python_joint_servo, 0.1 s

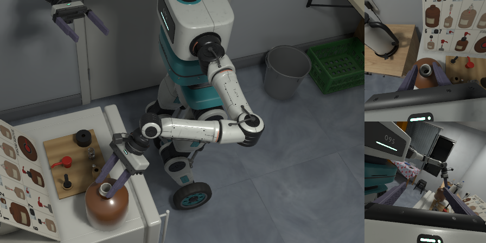R joints 50 33 -35 86 -44 87 -84, 415 -40 273, -41 91 -7, 86 41 30, 128. L joints 73 94 -66 109 -109 65 38, 489 544 184, 58 20 -79, 32 -95 0, 51. Torso joints 372. Base. Camera 611 1289 1522, -26 -55 -79, -95 30 10
right.servo_j([0.877, 0.568, -0.618, 1.495, -0.762, 1.520, -1.471])
right.gripper.move(0.128)
left.servo_j([1.278, 1.648, -1.157, 1.906, -1.897, 1.139, 0.656])
left.gripper.move(0.051)
torso.move(0.372)
base.move(0.000, 0.000, 0.000)

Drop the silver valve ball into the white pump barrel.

left.servo_j([1.290, 1.656, -1.137, 1.928, -1.873, 1.177, 0.637])
